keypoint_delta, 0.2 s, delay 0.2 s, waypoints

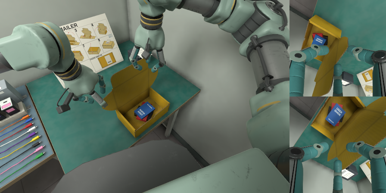R 9 328 402, -6 100 6, -79 -8 61, 39, tips 0 -29 146, 24 14 145, -23 14 145. L -159 385 295, 18 97 18, -96 21 -20, 42, tips 0 30 146, 25 -14 146, -25 -14 146. Base. Head -19 52. Camera 1419, 0 79 62, 100 0 0

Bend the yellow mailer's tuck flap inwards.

R451492518493502493503498515t500498501i502501501m498501501 L489496500495501503505499501t500500501i501499501m499500501 B500500500
